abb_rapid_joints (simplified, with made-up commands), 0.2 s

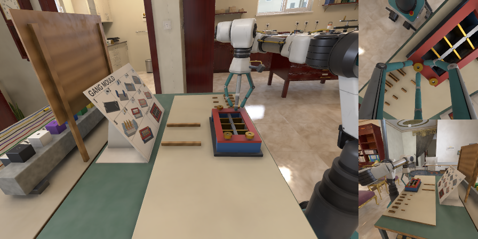R joints 96 81 -74 133 -80 101 -132, 332 -283 90, 0 0 -100, 100 9 0, 36, tips 0 -25 200, 21 13 200, -21 12 199. Torso joints 257. Base. Camera 641 392 417, -7 -88 -47, -99 12 -6
MoveAbsJ [95.6,80.7,-74.0,133.2,-80.4,101.1,-131.6], v10, fine, tool0;
g_MoveTo 36.3;
Set_thumb [0.0,-24.7,199.7];
Set_index [21.2,12.5,199.8];
Set_middle [-21.2,12.0,199.1];
Set_torso [257.3];
Set_base [0.0,0.0,0.0];

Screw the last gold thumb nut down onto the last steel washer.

MoveAbsJ [94.6,80.7,-72.9,133.2,-80.5,101.1,-149.1], v30, fine, tool0;
g_MoveTo 35.6;
Set_thumb [0.0,-24.6,199.8];
Set_index [21.0,12.5,199.9];
Set_middle [-21.3,11.9,199.2];
Set_base [-0.1,0.0,0.0];
